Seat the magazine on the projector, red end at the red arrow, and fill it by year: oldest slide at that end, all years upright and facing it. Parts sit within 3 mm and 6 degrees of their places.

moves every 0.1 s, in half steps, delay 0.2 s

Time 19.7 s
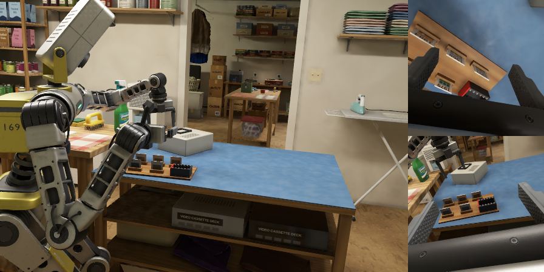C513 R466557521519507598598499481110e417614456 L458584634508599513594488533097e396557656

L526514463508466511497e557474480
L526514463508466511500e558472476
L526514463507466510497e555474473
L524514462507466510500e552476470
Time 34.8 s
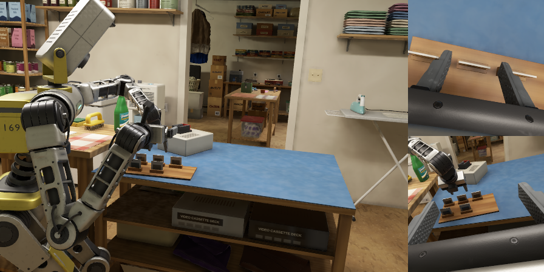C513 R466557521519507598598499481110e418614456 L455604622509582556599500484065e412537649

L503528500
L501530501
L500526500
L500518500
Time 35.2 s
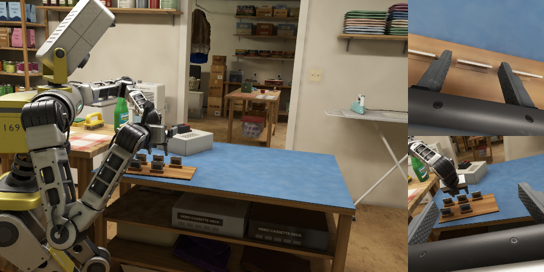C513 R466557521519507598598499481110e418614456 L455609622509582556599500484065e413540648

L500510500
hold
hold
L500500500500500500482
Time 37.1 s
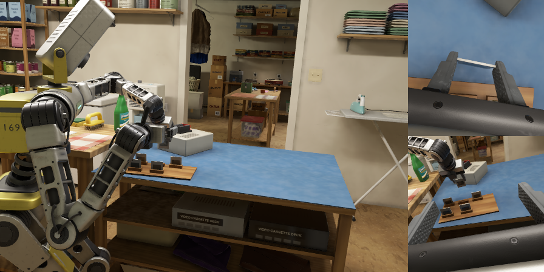C513 R466557521519507598598499481110e418614456 L461594645517582554596497473049e392536657

L521470600500516497500
L521470598499516496500
L521468598499516496500
L521468598499514496500e484498501
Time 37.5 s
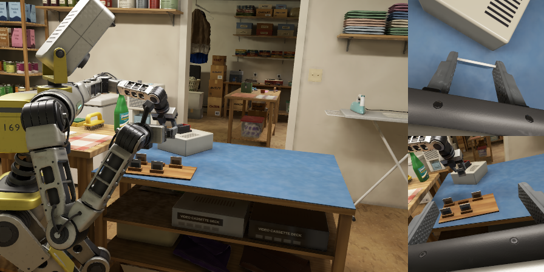C513 R466557521519507598598499481110e418614456 L466588666526582551593494463049e382538659

L521468598499514496500e494494500
L521468598500516497500e504492499
L521470598500516497500e514492497
L522470596499516496500e524490496
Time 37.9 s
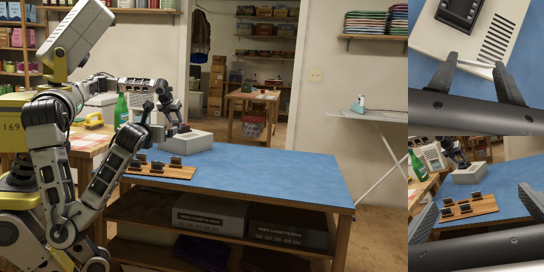C513 R466557521519507598598499481110e417613456 L471580690534582546587491451049e381537660

L521476592499514496500
L518486586500514497500
L515504569500512497500
L513522550500508497500
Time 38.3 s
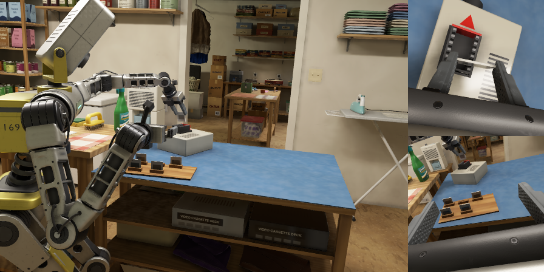C513 R466557521519507598598499481110e417613456 L476575708540582541582488444049e388535658

L508528525
L504526507
L501516499
hold
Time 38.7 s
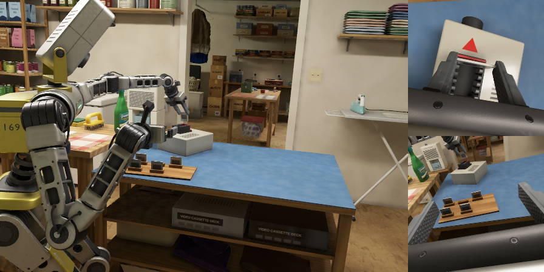C513 R466557521519507598598499481110e417613456 L478579717544581539579487440049e393537657

hold
hold
L500502500
L500506500
L497510500
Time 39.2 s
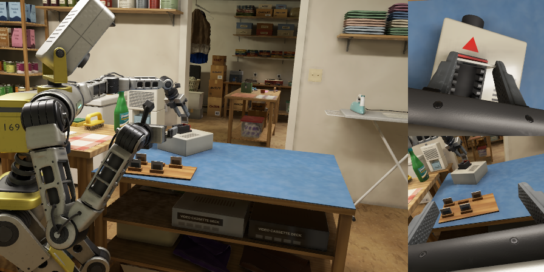C513 R466557521519507598598499481110e417613456 L478580717544581539579487440049e393538657

L496510501
L499510501501500501500
L500510500501500504500
L501512499503500506500
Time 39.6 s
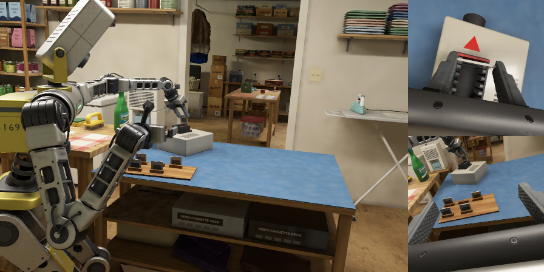C513 R466557521519507598598499481110e417613456 L477582717544581539579487440049e392538657

L501512499504500507500
L503510497506500506500
L503510497507500507500
L503510497506500508500
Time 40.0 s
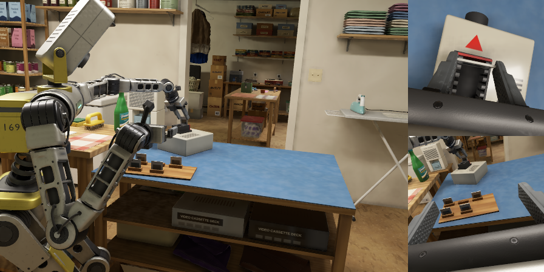C513 R466557521519507598598499481110e417613456 L478585717540582541579492439049e394539657

L504510499504500507500
L503510500503500506500
L501510499
L501512499
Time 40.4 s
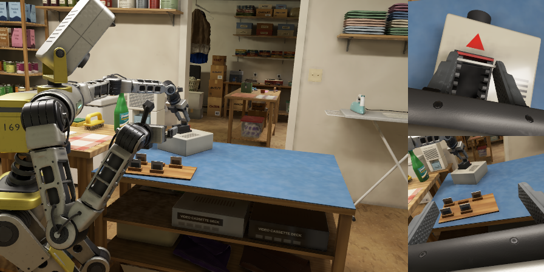C513 R466557521519507598598499481110e417613456 L478587717536582545579498439049e396539656

L500512500
L500512500501500501500
L500508500
hold
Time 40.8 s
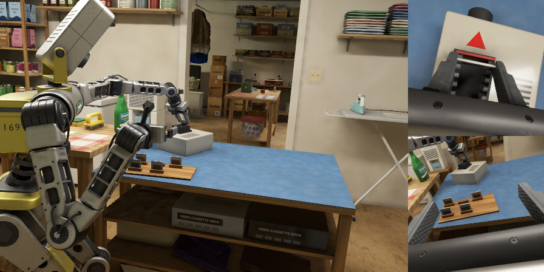C513 R466557521519507598598499481110e417613456 L479589717535582545579499439049e397540656

hold
L500500500500500500511
hold
hold
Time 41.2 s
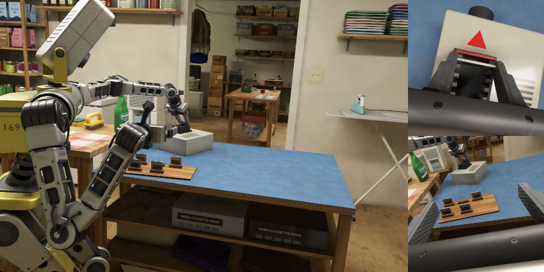C513 R466557521519507598598499481110e417613456 L479590717535582545579500439051e397540656

hold
hold
L500490500
L500476500
